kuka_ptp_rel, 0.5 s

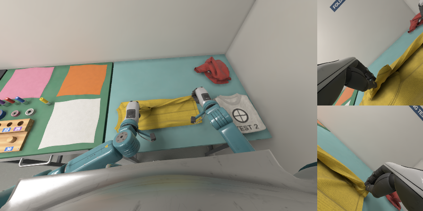R joints -8 22 -14 116 -15 -38 37, 464 -237 38, 46 0 -89, 89 0 46, 0, tips 14 47 121, 21 54 126, 4 54 126. L joints 15 25 -65 119 -42 -76 72, 407 69 59, 48 0 -88, -88 0 -48, 0, tips 16 -39 125, 22 -52 126, 4 -47 124. Torso joints 339. Base. Head -6 60. Camera 124 -7 578, 50 -5 -87, -10 -99 0

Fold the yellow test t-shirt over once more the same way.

R: PTP_REL {A1 -1.84, A2 -1.80, A3 0.92, A4 -0.61, A5 -3.14, A6 2.94, A7 0.67}
L: PTP_REL {A1 -3.20, A2 0.33, A3 -1.71, A4 -2.58, A5 -5.21, A6 1.78, A7 4.12}
